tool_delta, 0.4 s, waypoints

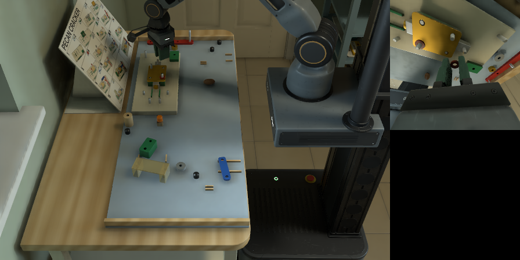R -135 922 1330, 1 100 0, -53 0 85, 18. Base. Camera 1025, -2 70 72, 100 2 0

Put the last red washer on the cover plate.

R545504504500500506482 B500500500
